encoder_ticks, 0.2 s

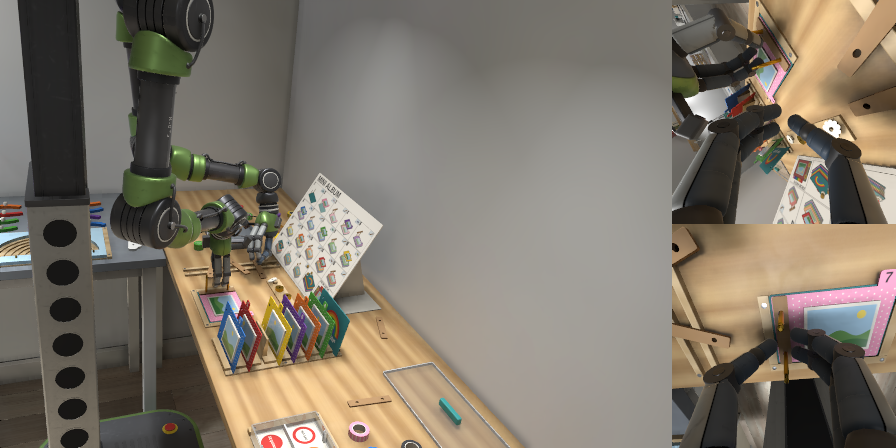R joints -47 -16 95 33 -53 122, 259 39 847, 0 -1 -100, 0 -100 1, 14, tips 0 -16 146, 12 15 146, -12 15 146. L joints -1 -2 81 21 -76 -139, 382 79 883, -42 -69 -59, 59 28 -76, 7, tips 0 13 146, 12 -11 146, -12 -11 146. Torso joints 803. Base. Camera -90 -1306 1629, 42 82 -39, 91 -40 12
1513,1863,3131,2424,1449,3441,14,0,-16,146,12,15,146,-12,15,146,2034,2024,2974,2287,1181,465,7,0,13,146,12,-11,146,-12,-11,146,803,0,0,2048

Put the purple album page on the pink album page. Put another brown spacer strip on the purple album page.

1542,1835,3241,2406,1363,3465,17,0,-18,146,12,17,146,-12,17,146,1989,1989,3005,2331,1270,445,7,0,13,146,12,-12,146,-12,-12,146,803,0,0,2048
